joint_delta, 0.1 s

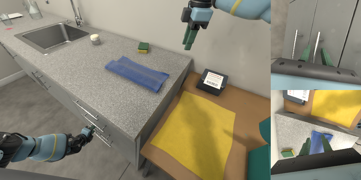R joints 133 9 -88 41 98 -105 -57, 649 -134 627, 0 1 -100, -100 -1 0, 36. L joints 70 39 -116 63 -50 -35 46, 512 348 41, 78 -10 -61, 56 -31 77, 36. Torso joints 400. Base. Head 7 47. Camera 195 10 831, 68 8 -73, 12 -99 0

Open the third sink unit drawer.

R500501500502500500501500 L501500499502504499496464 B500500500 E500501
